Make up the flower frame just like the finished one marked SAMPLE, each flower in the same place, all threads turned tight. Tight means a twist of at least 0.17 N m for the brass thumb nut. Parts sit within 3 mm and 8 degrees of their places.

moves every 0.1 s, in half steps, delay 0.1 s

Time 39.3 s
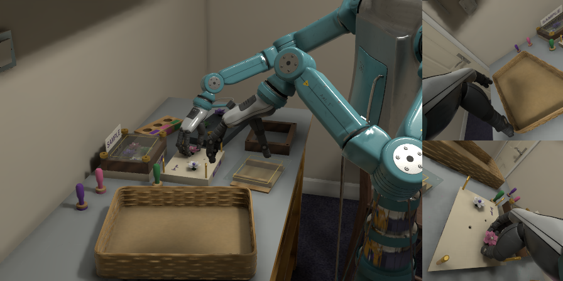C525 R483682626500600500429500430033t516522624i524570625m506571625e562610664 L512623499500600500600500507096t515512623i521394624m504394625e582609454

Rt499499500
R500498500i500504500
R500478500m500501500
R500456500i501500500
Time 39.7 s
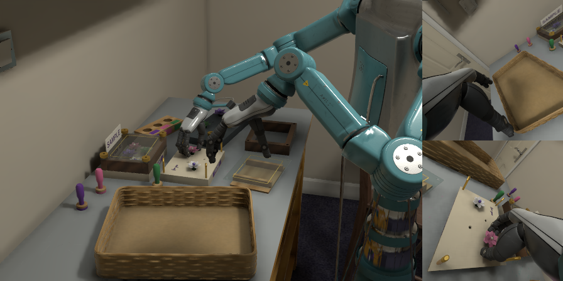C525 R483682626500600500429500429038t515520624i524574625m506572625e562610664 L512623499500600500600500507096t515512623i521394624m504394625e582609454

R500438500i500498500
R499432503t500497500i500501500m500504500
R502438518499502498500t500494500i500505500m500507500e504466533
R507450538499506498500
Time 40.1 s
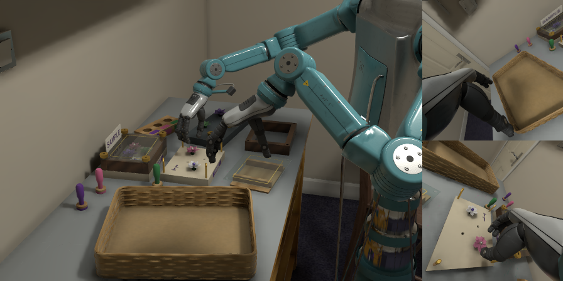C525 R483669627500600500429500430040t515519624i524575625m506575625e563606669 L512623499500600500600500507096t515512623i521394624m504394625e582609454

R513472570500512500500
R517490594500516500500
R519504604499516498500
R520510606499516498500
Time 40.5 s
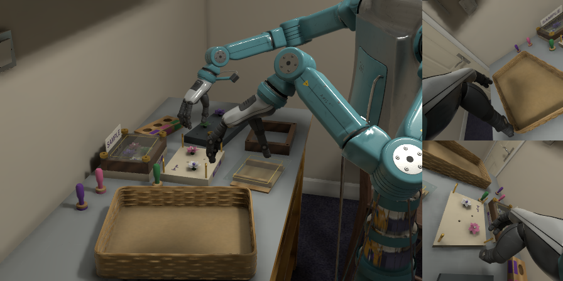C525 R486664643500600500423500437050t515515624i524579625m506580625e568600678 L512623499500600500600500507096t515512623i521394624m504394625e582609454

R520516606500518500500
R519522604500518500500
R518526602500518500500
R516526596500516500500
